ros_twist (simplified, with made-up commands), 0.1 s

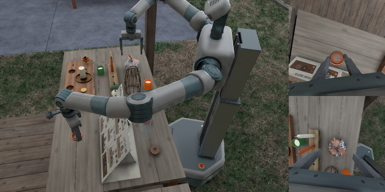R 559 -147 172, 0 0 -100, -95 -31 0, 128. L 671 577 121, 0 0 -100, 74 -67 0, 54. Base. Camera 206 1177 1065, 13 -70 -70, -98 -20 2

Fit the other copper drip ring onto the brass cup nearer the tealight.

right_twist: {linear: {x: 0.000, y: 0.000, z: 0.000}, angular: {x: 0.00, y: 0.00, z: 0.00}}
right_gripper: {position: 0.128}
left_twist: {linear: {x: 0.065, y: -0.233, z: 0.037}, angular: {x: 0.00, y: 0.00, z: 0.00}}
left_gripper: {position: 0.044}
cmd_vel: {linear: {x: 0.000, y: 0.000}, angular: {z: 0.00}}
